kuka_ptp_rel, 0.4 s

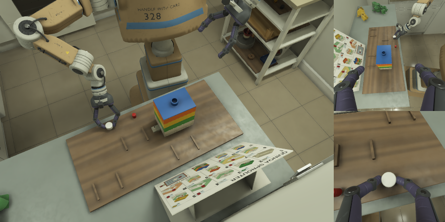R joints 101 63 -124 124 -43 -42 -130, 436 -363 34, 61 -3 -79, -6 -100 0, 26, tips 0 -23 145, 0 20 145. L joints 151 23 -132 89 -10 54 -152, 427 60 403, 11 -65 -75, -99 -16 0, 112, tips 0 65 146, 0 -64 147. Torso joints 507. Base. Camera 960 -238 988, -47 13 -87, 27 96 -1

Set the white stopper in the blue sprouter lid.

R: PTP_REL {A1 8.26, A2 0.56, A3 3.16, A4 4.18, A5 -12.47, A6 5.27, A7 8.89}
R: GRIP(10.1)
R: SET_thumb({thumb_x 0.0, thumb_y 5.7, thumb_z -1.1})
R: SET_index({index_x 0.0, index_y -5.2, index_z -1.4})
L: PTP_REL {A1 0.04, A2 0.04, A3 0.00, A4 0.08, A5 -0.01, A6 -0.03, A7 0.00}
L: GRIP(112.3)
